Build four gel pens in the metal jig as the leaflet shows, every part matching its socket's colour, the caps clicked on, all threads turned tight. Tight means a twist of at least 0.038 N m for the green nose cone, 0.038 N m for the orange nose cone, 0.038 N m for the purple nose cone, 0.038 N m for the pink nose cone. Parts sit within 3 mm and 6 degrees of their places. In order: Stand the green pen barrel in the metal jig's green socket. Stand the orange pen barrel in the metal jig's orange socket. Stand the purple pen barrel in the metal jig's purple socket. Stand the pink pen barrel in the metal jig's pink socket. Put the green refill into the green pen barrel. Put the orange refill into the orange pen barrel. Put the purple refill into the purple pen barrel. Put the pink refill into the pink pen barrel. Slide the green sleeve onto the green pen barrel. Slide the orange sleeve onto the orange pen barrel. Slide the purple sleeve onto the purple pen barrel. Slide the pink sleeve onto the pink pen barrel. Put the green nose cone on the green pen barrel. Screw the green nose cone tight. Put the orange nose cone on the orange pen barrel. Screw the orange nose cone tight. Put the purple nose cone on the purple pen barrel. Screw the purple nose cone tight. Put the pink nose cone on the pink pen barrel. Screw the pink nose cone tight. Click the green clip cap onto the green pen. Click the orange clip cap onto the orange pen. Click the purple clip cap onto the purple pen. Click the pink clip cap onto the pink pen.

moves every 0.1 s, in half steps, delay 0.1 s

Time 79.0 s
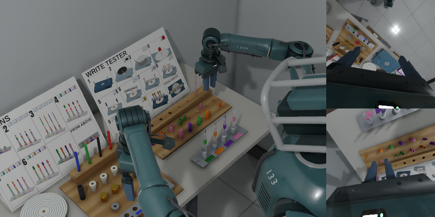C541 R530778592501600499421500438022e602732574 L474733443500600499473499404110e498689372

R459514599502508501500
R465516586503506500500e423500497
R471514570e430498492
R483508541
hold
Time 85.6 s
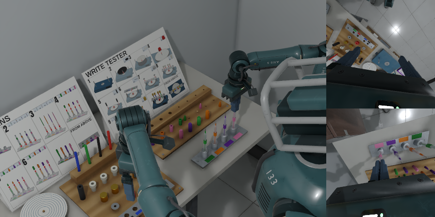C541 R553787567500600499428500430002e628726566 L474733443500600499473499404110e498689373

R500500500500500500520
hold
hold
hold
hold
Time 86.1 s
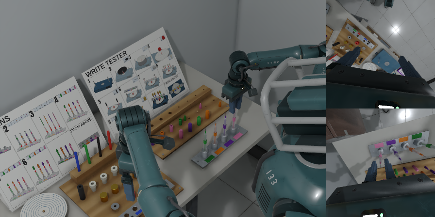C541 R553787567500600499428500430022e628726566 L473733443500600499473499404110e498689373

hold
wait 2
R500486500500500500506e499510502
R496470502
R469464508500510500500
R440470517500522500500
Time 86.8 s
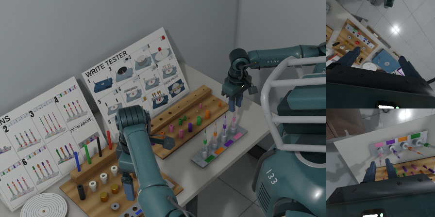C541 R553784567500600499428500430028e628727566 L474733443500600499473499404110e498689372

R418496521500526500500
R410524525500526500500
R410542525500526500500
R410550525502528501500
R414554523502528501500
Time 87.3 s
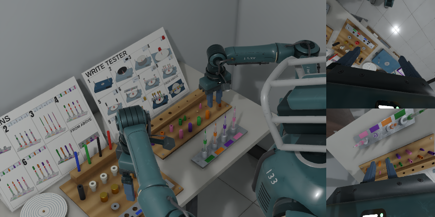C541 R532785573501600499415500448028e607730574 L474733443500600499473499404110e498689372

R416556523502526501500
R416562523500526500500
R422564522500526500500
R436558519500518503500
R451546513502508501500
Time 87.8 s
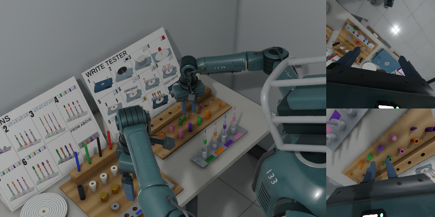C541 R510801579501600499404501471028e583737574 L473733443500600499473499404110e498689372

R474526509502504501500
R492510503
hold
hold
hold
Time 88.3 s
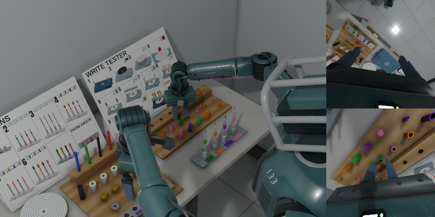C541 R503808581500600499403500476028e576740572 L474733443500600499473499404110e498689372

R500514500
R500530500
R501536498
R501530498
R500516500
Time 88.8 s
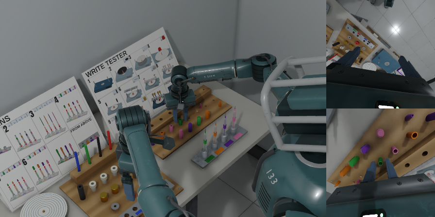C541 R503813581500600499403500475028e576742572 L473733443500600499473499404110e498689372

hold
hold
R500500500500500500472
hold
hold
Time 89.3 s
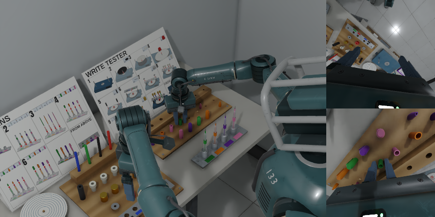C541 R503815581500600500403500476018e576743572 L474733443500600499473499404110e498689372

hold
hold
hold
R500486500
R500470497500498500500
R505442488500488500500
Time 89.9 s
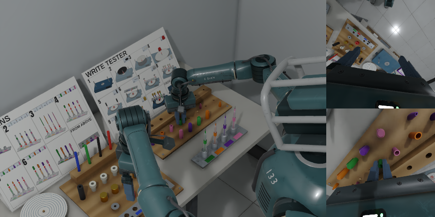C541 R503814581500600500403500476012e576742572 L473733443500600499473499404110e498689372

R513422476500478500500
R523416459500474500500
R530422444500474500500
R535432435498474499500
R539438428498472499500
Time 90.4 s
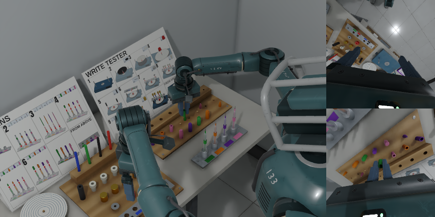C541 R507795573499600500409499458012e582736574 L474733443500600499473499404110e498689372

R541444422498472499500
R541452419498474499500
R544462416500474497500
R544470416500474497500
R539482425500482500500
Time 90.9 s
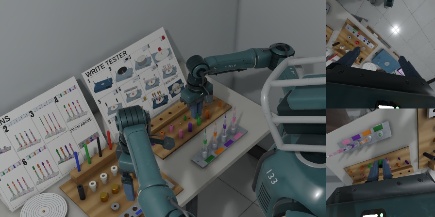C541 R518780552500600499423500437012e589733575 L474733443500600499473499404110e498689372

R530496441500492500500
R516502466498496499500
R505502488
hold
hold
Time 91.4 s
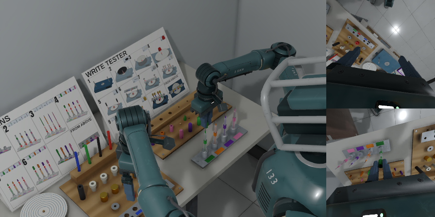C541 R525778539501600499429500430012e590732575 L473733443500600499473499404110e498689372

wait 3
R497502500
R496504499
R497516500e502496501
R500528500
R500526500
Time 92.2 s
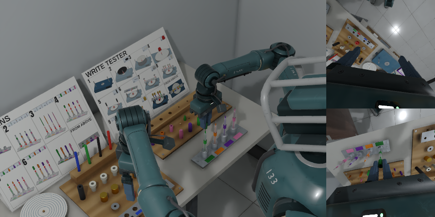C541 R524780539501600499429500430012e589732575 L473733443500600499473499404110e498689372

R500520500
R500514500
R500512500
R500512500
R500512500
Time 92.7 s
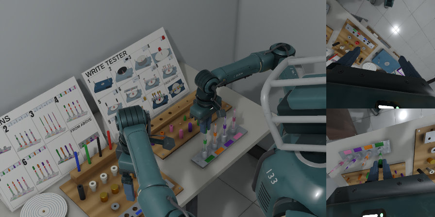C541 R524785539501600499429500430012e590733575 L474733443500600499473499404110e498689372

R500514500
hold
hold
R502504501
R502496501
R502490501
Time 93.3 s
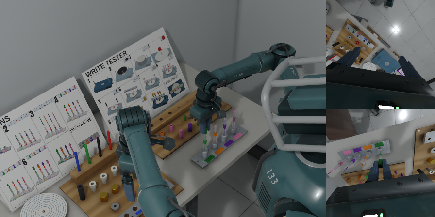C541 R524785539500600499429500430012e590733575 L474733443500600500473499404110e498689372

R500488500
hold
hold
hold
hold
hold
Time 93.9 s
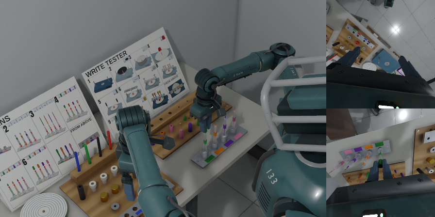C541 R524783539501600499429500430012e590733575 L474733443500600499473499404110e498689372

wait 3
R501500498
R501502498
R500506500
R500508500
R500510500
R500512500
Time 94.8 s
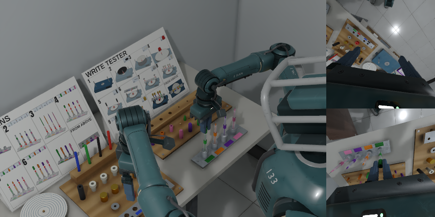C541 R524784539501600499429500430012e590733575 L474733443500600499473499404110e498689372

R502512501
R502512501
hold
hold
R502504501
R503496500
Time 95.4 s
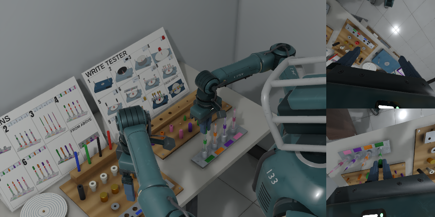C541 R524785539500600499429500430012e590733575 L474733443500600500473499404110e498689372

R500490500
R500488500
hold
hold
hold
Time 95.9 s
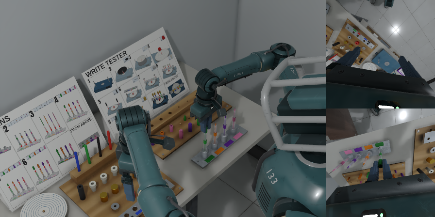C541 R524783539501600499429500430012e590733575 L473733443500600499473499404110e498689372

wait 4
R500502500
R500506500
R500508500
R500510500
R500512500
R500512500
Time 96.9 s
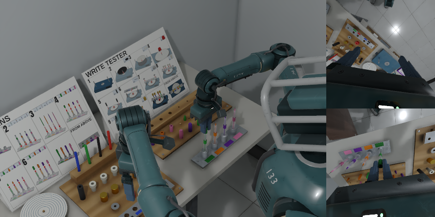C541 R524785539501600499429500430012e590733575 L474733443500600499473499404110e498689372

R500510500
hold
hold
R500520500
R500534500
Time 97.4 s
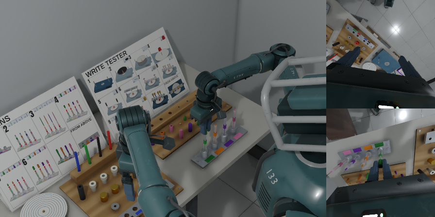C541 R524786539500600499429500430012e590734575 L474733443500600500473499404110e498689372

R500542500
R500546500
R500544500
R500540500
R500530500
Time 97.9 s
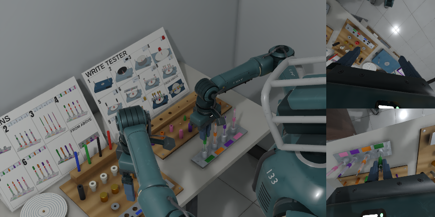C541 R524794539500600499429500430012e590735574 L474733443500600500473499404110e498689372

hold
hold
hold
hold
R503512500
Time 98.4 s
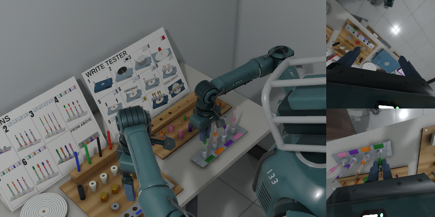C541 R524795539500600500429500430012e589736574 L474733442500600500473499404110e498689372

R503504500497500500516
R503502500
hold
hold
hold
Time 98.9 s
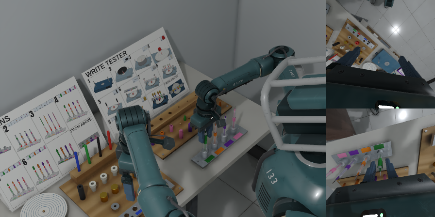C541 R524795539500600499429499430028e590736574 L474733443500600499473499404110e498689372

hold
R499480502
R500460500
R500446500
R495444503
R466462521
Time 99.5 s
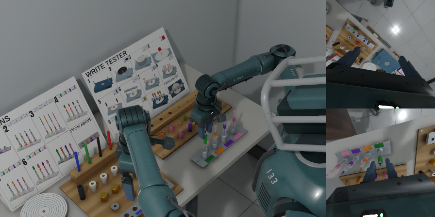C541 R524788539500600499429499430028e590734575 L474733443500600499473499404110e498689372

R437486538e454494497
R421516548
R416536551
R417552552
R420560549
